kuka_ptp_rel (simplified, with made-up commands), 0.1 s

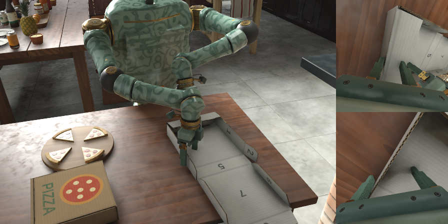R joints 87 9 -85 58 104 -102 41, 613 -72 18, 4 -5 -100, -64 76 -6, 95. L joints 105 14 -109 115 88 -94 42, 463 16 66, 42 -1 -91, 91 -6 41, 40. Torso joints 243. Base. Camera 1359 -466 718, -78 33 -53, 41 91 -3

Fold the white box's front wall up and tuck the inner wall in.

R: GRIP(94.8)
L: PTP_REL {A1 -0.48, A2 0.23, A3 0.38, A4 -1.13, A5 1.18, A6 0.72, A7 -1.93}
L: GRIP(39.7)
